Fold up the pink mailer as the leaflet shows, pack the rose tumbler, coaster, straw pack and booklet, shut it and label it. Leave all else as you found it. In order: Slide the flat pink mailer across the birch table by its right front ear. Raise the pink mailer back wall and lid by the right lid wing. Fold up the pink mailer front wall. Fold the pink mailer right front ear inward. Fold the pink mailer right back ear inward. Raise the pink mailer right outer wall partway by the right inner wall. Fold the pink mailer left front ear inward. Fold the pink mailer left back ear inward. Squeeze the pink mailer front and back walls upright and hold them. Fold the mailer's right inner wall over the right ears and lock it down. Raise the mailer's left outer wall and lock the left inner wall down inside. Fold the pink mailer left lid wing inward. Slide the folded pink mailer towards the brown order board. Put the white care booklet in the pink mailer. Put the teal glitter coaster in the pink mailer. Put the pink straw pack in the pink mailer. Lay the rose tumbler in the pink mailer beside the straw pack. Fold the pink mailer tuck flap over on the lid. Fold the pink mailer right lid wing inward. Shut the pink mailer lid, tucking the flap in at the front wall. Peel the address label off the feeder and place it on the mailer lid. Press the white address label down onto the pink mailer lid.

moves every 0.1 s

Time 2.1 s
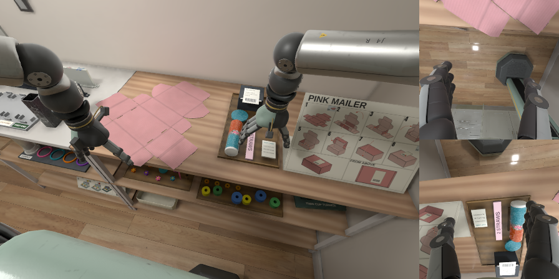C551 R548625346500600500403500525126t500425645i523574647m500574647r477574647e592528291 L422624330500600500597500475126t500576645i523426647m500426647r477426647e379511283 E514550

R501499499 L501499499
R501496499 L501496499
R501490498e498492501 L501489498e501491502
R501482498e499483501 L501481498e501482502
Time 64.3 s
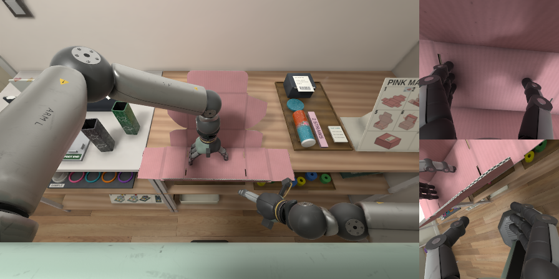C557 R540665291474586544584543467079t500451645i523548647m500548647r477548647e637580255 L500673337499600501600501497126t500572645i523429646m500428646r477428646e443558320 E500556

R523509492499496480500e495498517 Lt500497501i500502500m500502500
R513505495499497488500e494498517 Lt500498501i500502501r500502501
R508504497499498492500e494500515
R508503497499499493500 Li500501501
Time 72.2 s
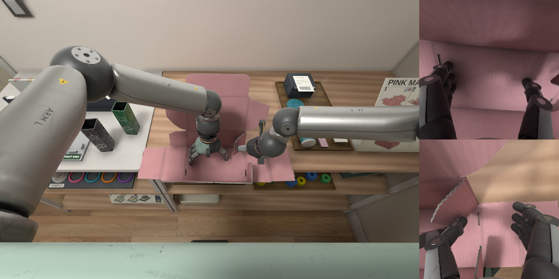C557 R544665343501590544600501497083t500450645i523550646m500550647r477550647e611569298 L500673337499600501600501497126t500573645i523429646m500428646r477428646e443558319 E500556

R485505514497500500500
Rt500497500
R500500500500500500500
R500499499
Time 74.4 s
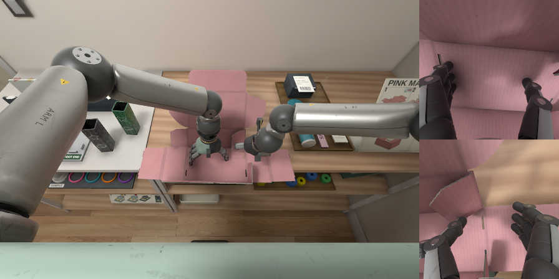C557 R545666342498590543600505494084t500449645i523550646m500550647r477550647e611569298 L501673336499600500600501497126t500573645i523429646m500428646r477428646e444558319 E500556

R537494477499511514500
R540495480496515518500t500501500i500498500m500498500r500499500
R537497472500516513500t500505500i500494500m500495500r500495500
R533500460504517506500t500508500i500491500m500492500r500492500
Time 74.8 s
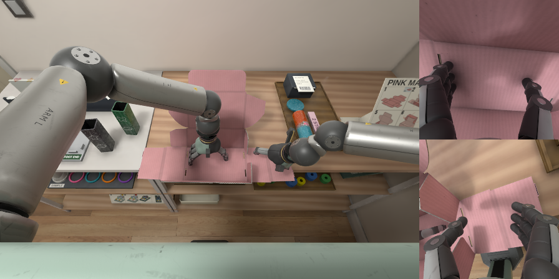C557 R560664330490589544593524472079t500451645i523547646m500547647r477547647e631567276 L500673337499600501600501497126t500573645i523428646m500428646r477428646e442558319 E500556

R529504454505518504500t500511500i500495500m500490500r500490500
R528507454505520506500i500495500m500495500r500495500
R526510456504523509500i500495500m500495500r500495500
R524514459502526511500t500504500i500492500m500494500r500494500
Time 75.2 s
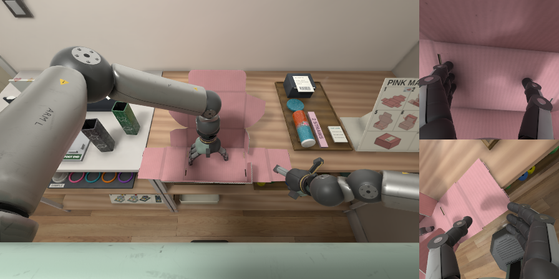C557 R573668311497586552576535446062t500459645i523540646m500540647r477540647e641567253 L500673337499600501600501497126t500573645i523428646m500428646r477428646e442558320 E500556

R523516461501527513500t500501500i500499500m500499500r500499500
R521515464501526512500t500503500i500499500m500499500r500499500
R513509478502516507500t500500501m500501500r500501500
R503503493t500499500
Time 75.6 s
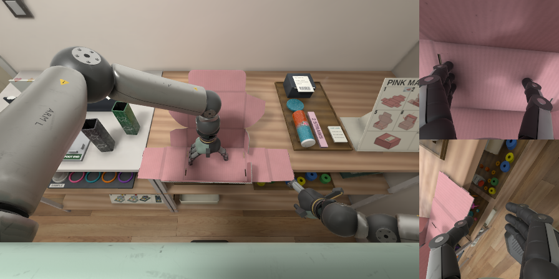C557 R581673298501585553551545427059t500461645i523538646m500538647r477538647e643567242 L500673337499600501600501497126t500573645i523428646m500428646r477428646e442558320 E500556

Rt500499500
R498499501500500500500
hold
hold
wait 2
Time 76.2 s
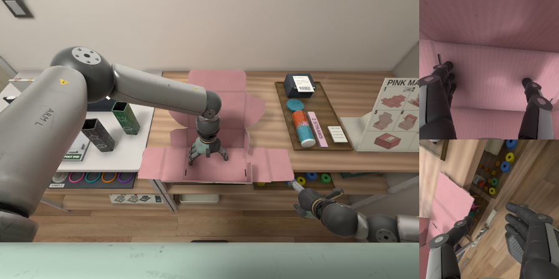C557 R580673298501585553551545427060t500460645i523538646m500538647r477538647e643567242 L500673337499600501600501497126t500573645i523428646m500428646r477428646e443558320 E500556

hold
hold
R499500500
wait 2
R499511501505498498500
R501522502510495496500
R503527503512494495500
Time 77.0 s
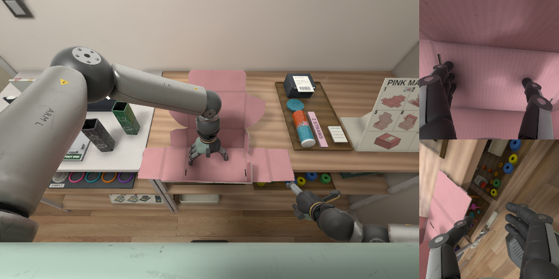C557 R581678299501581559555549432060t500460645i523538646m500538647r477538647e642573245 L500673337499600501600501497126t500573645i523428646m500428646r477428646e443558320 E500556

R503528506513494494500
R502527511512495495500
R501519521507497497500
R500504525502498499500
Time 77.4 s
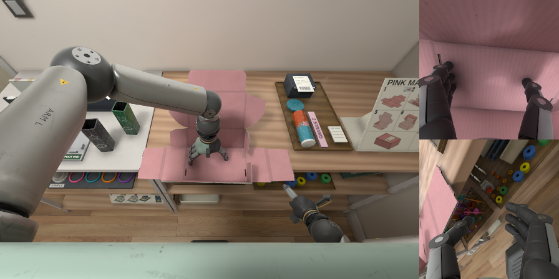C557 R582689305501570571563555444060t500460645i523538646m500538647r477538647e636586250 L500673337499600501600501497126t500573645i523428646m500428646r477428646e442558320 E500556

R500479516498497501500
R500458505497494503500
R499450503496492504500
R495450503495490504500m500499500r500499500
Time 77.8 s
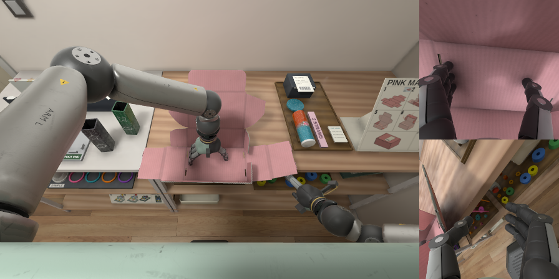C557 R582675309493573568565555448060t500461645i523538646m500538647r477538647e642571244 L500673337499600501600501497126t500573645i523428646m500428646r477428646e443558320 E500556

R487451505495488504500
R480454507495486504500
R474458509495484504500t500501500i500499500
R469464510496484504500i500500501
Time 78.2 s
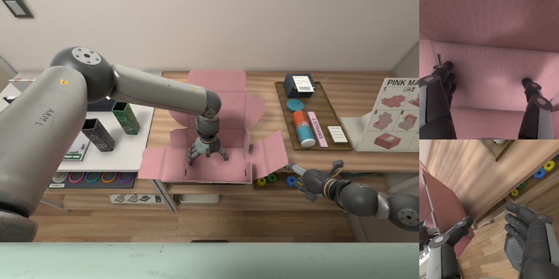C557 R574655313476576561572556459059t500461645i523538646m500537647r477537647e645557234 L500673337499600501600501497126t500573645i523428646m500428646r477428646e443558320 E500556

R464472513499485503500t500504500i500498500m500498500r500498500
R460479516501486502500t500507499i500496499m500496499r500496499
R457485518502487502500t500499500i500499500m500499500r500499500
R455488519502487501500t500498500
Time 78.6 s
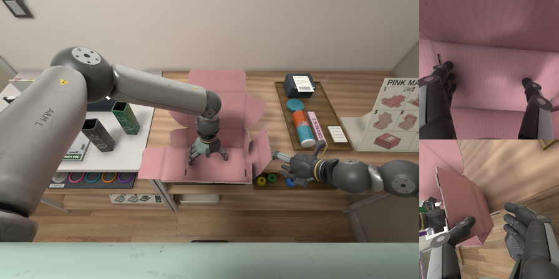C557 R558646319461574554577559475052t500465645i523536646m500535646r477535646e644560242 L500673337499600501600501497126t500573645i523428646m500428646r477428646e442558320 E500556

R453492516503487498500i500501500e488513546
R455499513502487494500t500496500i500501500m500502500r500502500e484513551
R462511510501487490500t500493501i500502500m500503500r500503500e479514552
R472518506499488488500t500494501i500501500m500502500r500502500e478513546
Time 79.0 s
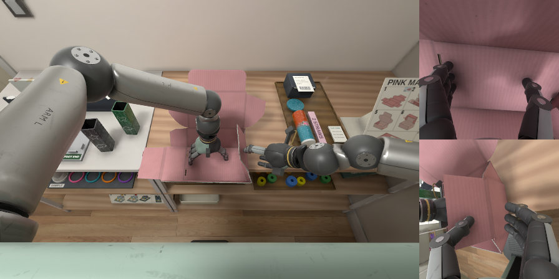C557 R539646325456576548585553493057t500462645i523537647m500537647r477537647e638565263 L500673337499600501600501497126t500573645i523428646m500428646r477428646e442558319 E500556

R487513503498493490500t500491500i500504500m500504500r500504500e485506530
R498504500497497494500t500495500i500502500m500502500r500502500
R503500499496498495500t500493500i500505500m500505500r500505500
R503500500496499495500t500496500
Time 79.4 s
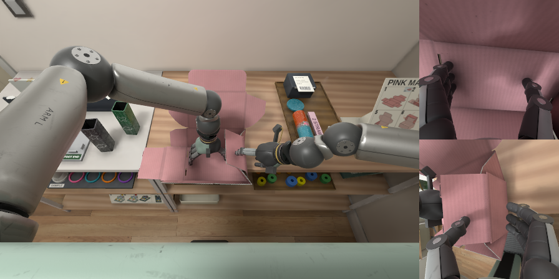C557 R537649326461582541590543498069t500454645i523540647m500540647r477540647e634566272 L500673337499600501600501497126t500573645i523428646m500428646r477428646e443558319 E500556

R502500500497499495500t500493500i500506500m500506500r500506500
R502499500497498495500t500496500i500504500m500504500r500504500
R502499500496498495500t500494499i500506500m500506500r500506500
R502499501496499494500t500497499i500503500m500503500r500503500
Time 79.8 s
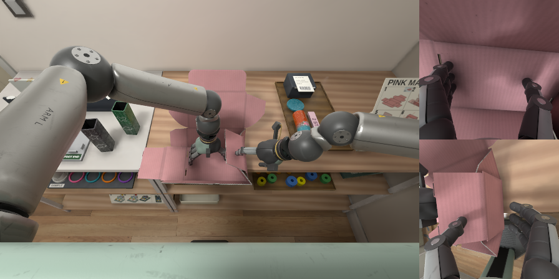C557 R539649326466587536593537498081t500448645i523546647m500546647r477546647e632564276 L500673337499600501600501497126t500573645i523428646m500428646r477428646e443558319 E500556

R501499501496499494500t500495499i500505500m500505500r500505500
R501499500497499495500t500493500i500507500m500506500r500506500
Ri500506500m500506500r500506500
R500500500
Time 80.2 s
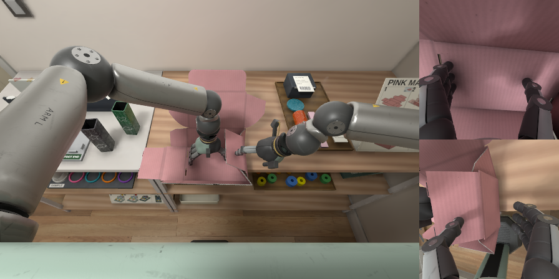C557 R540648326471590532595532497092t500442644i523553647m500552647r477552647e629563280 L500673337499600501600501497126t500573645i523428646m500428646r477428646e443558319 E500556

hold
Rt500499500
R499496501499500498500t500498500i500502500m500502500r500502500
R504486503495499492500
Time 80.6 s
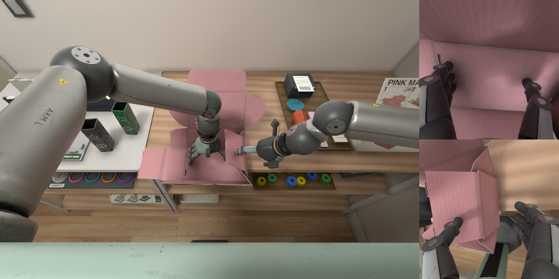C557 R540648326472591531595531497096t500441645i523554647m500554647r477554647e629562281 L500673337499600501600501497126t500573645i523428646m500428646r477428646e442558319 E500556

R507476505491498486500i500503500m500503500r500502500
R505468507490498483500t500497500i500503500m500503500r500503500e467465539
R502464507490499482500e459452539 L497504497t500492502i500505501m500505501r500505501
R500461507491500482500t500495500i500504500m500503500r500504500e454444535 L497488495t500480505i500512503m500511503r500511503e494490502
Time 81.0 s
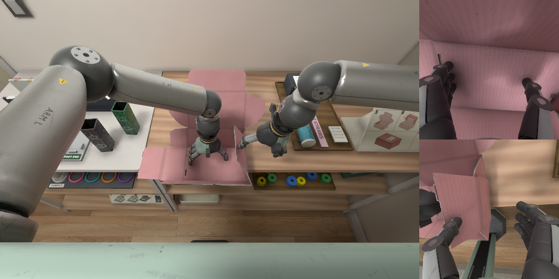C557 R544635328492598518600509497101t500439645i523557647m500557647r477557647e616547295 L500672337499600501600501497126t500573645i523429646m500429646r477429646e442557319 E500556

R492464505492500484500t500496500i500502500r500502500e451444528 L491475492500500499500t500466505i500518504m500518504r500518504
R469480500494500492500t500493499i500505500m500505500r500505500e446456525 L474475489503498499500t500463502i500519503m500518503r500519503
R449499495495500500500t500494500i500507500m500507500r500507500e447479523 L457485485506497499500t500472499i500514502m500514502r500514502
R441509494495500503500t500493501i500510500m500510500r500510500 L448493485507497499500t500522496i500490497m500490497r500490497
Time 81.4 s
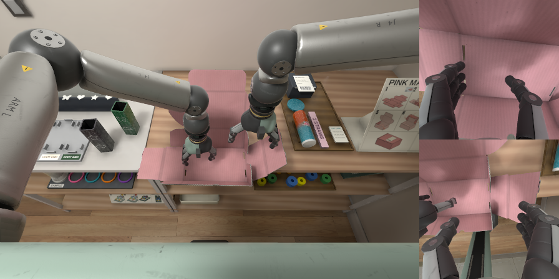C557 R532627328504600508600496497112t500432644i523563647m500563647r477563647e595530306 L490664332500600505600500500071t500537649i523449650m500448650r477449650e429550318 E500556

R447518495496500504500t500495501i500508500 L445497487506496499500t500527495i500489496m500490496r500489496
R464536496497500503500r500504500 L445498487506496499500t500521496i500494497m500494497r500494497
R483545497498500502500 L452497488506497500500t500503496i500504498m500504498r500505498
R495529497m500501500 L473498492504498500500t500494498i500509499m500508499r500509499
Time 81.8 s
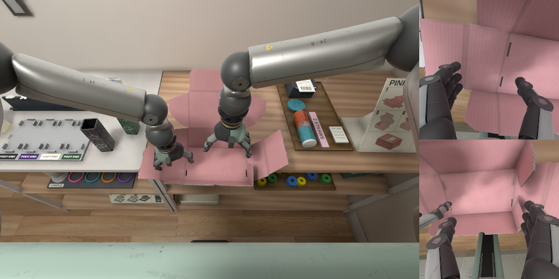C557 R516641327500600502600500497125t500428645i523571647m500570647r477570647e582539313 L467663327501599515600498505100t500559646i523442647m500442647r477442647e407547311 E500556

L494499497t500488499i500502500m500502500r500502500
L501500498500500501500t500476499i500507501m500507501r500507501
L502500499t500502500i500503500m500503500r500503500
Lt500505500m500503500
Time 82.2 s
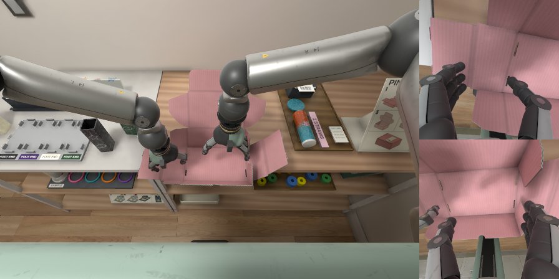C557 R516643327499600502600501497126t500427645i523571647m500571647r477570647e582541313 L465663327501599516600498505078t500544645i523450647m500449647r477449647e404547311 E500556

Lt500499500i500505500m500505500r500505500
R500502499 L497499498t500504500i500499500m500500499r500499500
R501523498 L480499494503499500500t500503500i500499500r500499500e477506488
R503547498499500499500 L460498490505497500500m500498500e454512474
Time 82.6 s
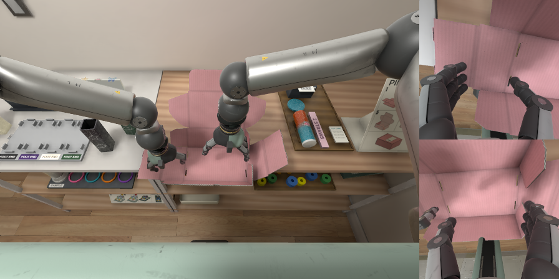C557 R516647327499600502600501497126t500427645i523571647m500571647r477570647e581544313 L461663326501598517600498506082t500550645i523451647m500450646r477450647e400548308 E500556

R502556498498500499500 L448498487506496499500e440516459
R500551497 L447498487507496499500e443512453
R501538497 L464499490505498500500
R502523498
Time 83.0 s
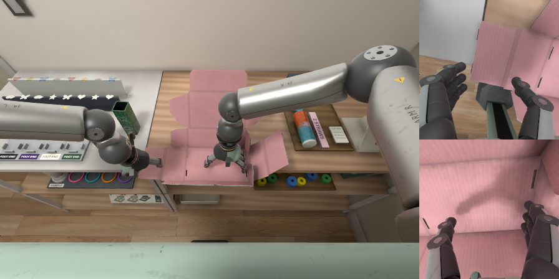C557 R517669326501600500600499497126t500427645i523571647m500571647r477570647e579557315 L442662322501597526599496510086t500552645i523450647m500449647r477450647e379553292 E500556

R503518499 L502499499
R503516500
R502511500t500501500
Ri500499500m500499500
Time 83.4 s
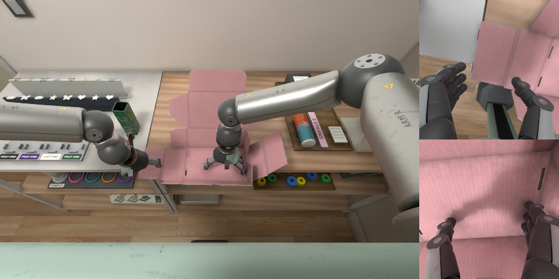C557 R516673327500600500600500497126t500427645i523571647m500571647r477571647e576560316 L441662323501597526599496510086t500552645i523450647m500449647r477450647e378553293 E500556

R502511500
Rt500502500r500499500
Rm500498500
R503511500500500500500
